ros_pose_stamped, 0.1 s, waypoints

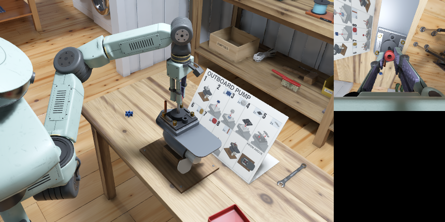R 717 62 328, 0 0 -100, -97 -25 0, 23. Base. Camera 112 -639 1008, 48 61 -63, 79 -61 0
pose: {position: {x: 0.7165, y: 0.0618, z: 0.3284}, orientation: {x: 0.790, y: -0.613, z: 0.000, w: 0.002}}
gripper: {position: 0.0235}
base: {forward: 0.0000, left: 0.0000, turn_left: 0.000}

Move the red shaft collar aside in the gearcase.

pose: {position: {x: 0.7158, y: 0.0292, z: 0.3422}, orientation: {x: 0.876, y: -0.483, z: 0.001, w: 0.001}}
gripper: {position: 0.0124}
base: {forward: 0.0000, left: -0.0005, turn_left: -0.001}
